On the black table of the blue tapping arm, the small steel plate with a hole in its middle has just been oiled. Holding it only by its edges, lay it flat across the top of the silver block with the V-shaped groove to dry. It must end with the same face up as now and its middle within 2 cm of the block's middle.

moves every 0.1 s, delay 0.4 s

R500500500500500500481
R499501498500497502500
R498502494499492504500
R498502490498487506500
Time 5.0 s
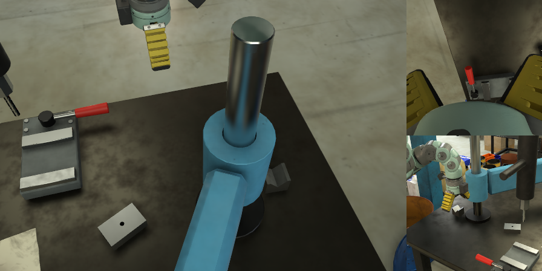C553 R475617390500600501525501403087e502570418

R498503488498484508500
R498503487499482509500
R498503486499481509500
R498502486499481508500
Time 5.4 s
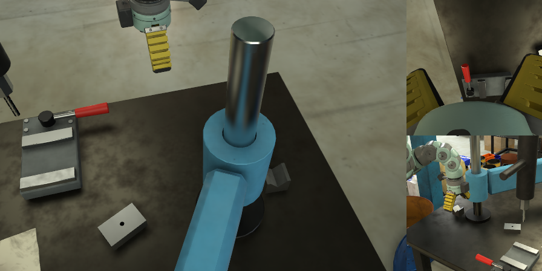C553 R474618388495600500535502406079e503571418

R500502487500481507500e503501498
R500502487501481507500e503500497
R499501486502481507500
R498500487503481508500e501502495
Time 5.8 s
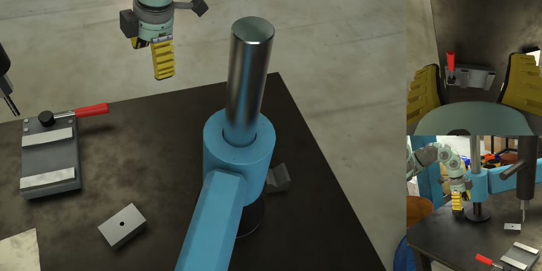C553 R473619383483599496557506418069e503574418

R499500488503481507500e501502495
R499500488503481507500e501501495
R498500488504481507500
R499499487505481507500
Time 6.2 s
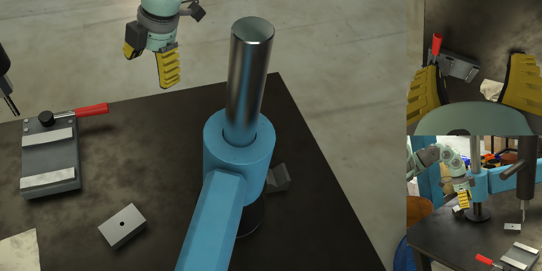C553 R473619378476597494574514434069e504574417

R499498487505481506500
R499498487505481506500
R499498487505481506500
R498498487505481506500
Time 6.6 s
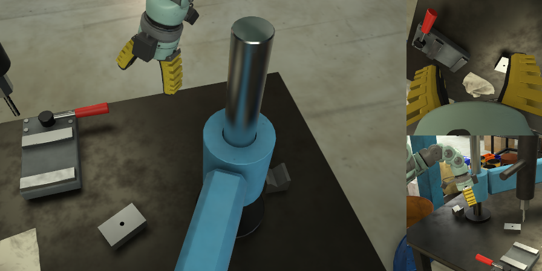C553 R473620373469595492587525458069e504575415

R498498487505482506500
R498498488506482506500
R498497488507481506500
R497497487506481505500
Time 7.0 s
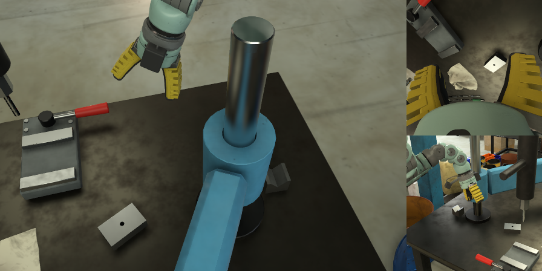C553 R472619367462592489592536488069e503576411

R497497487506482505500
R498497487507482506500
R498496487507481506500
R497496487507481505500
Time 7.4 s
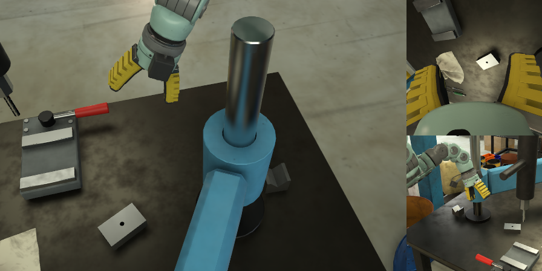C553 R471618363458590488589543513069e503577408

R497496487507482505500
R497496487507482506500
R497496487507482506500
R497496487507482505500
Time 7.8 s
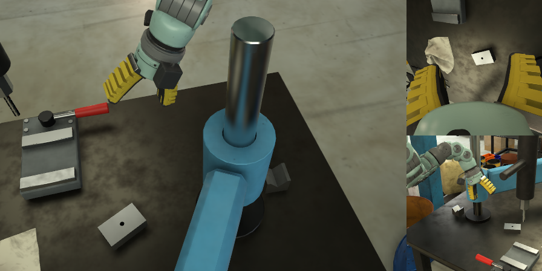C553 R470617357455588485579547540069e501577405

R497496487507481505500
R497496487507481505500
R497496487507482505500
R497495487507482505500
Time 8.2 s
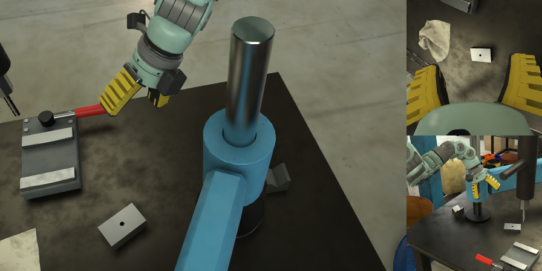C553 R469615352452586482562547563069e500576401

R496495487507481506500
R496495487507481506500
R496495487507482505500
R496495487507482505500
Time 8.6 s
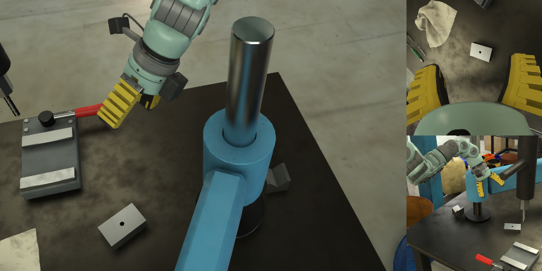C553 R468614346452585479540543581069e498575398

R496496487507482505500
R497497488507482505500
R497496488507482506500
R496495488507481506500
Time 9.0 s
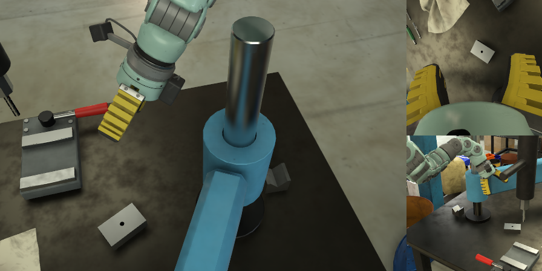C553 R466611341451584475514536592069e496574394

R496494487507481506500
R496495487507481505500
R496495487507482505500
R495496489507482506500
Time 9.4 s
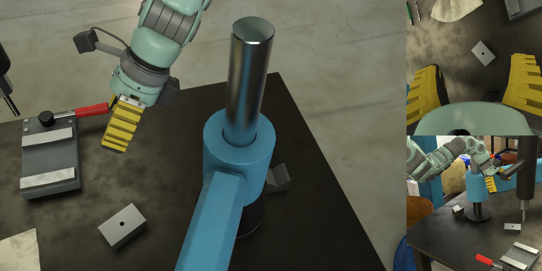C553 R465610336452583471487526596069e493572391

R496496489506482506500
R496496490506483506500
R496496491505485505500
R497496493504488504500
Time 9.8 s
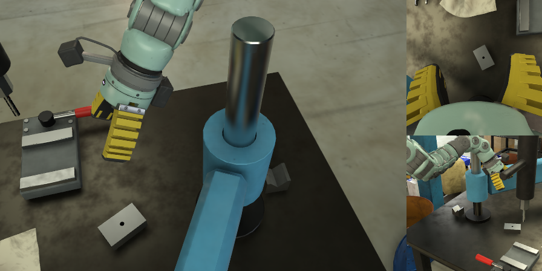C553 R463608330454582466457513589069e490570388

R498497494503490503500
R499498496502494502500
hold
hold
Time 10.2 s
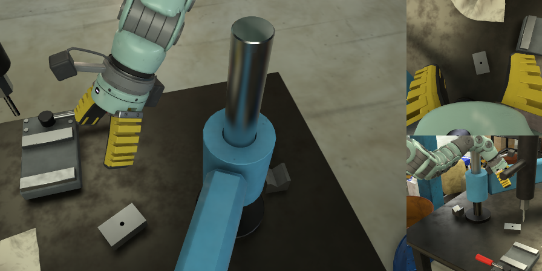C553 R462607327456582463440503580069e487569386

hold
R501503500e500502501
R501508500e500507501
R500513500e500513501
R499517500e499517500
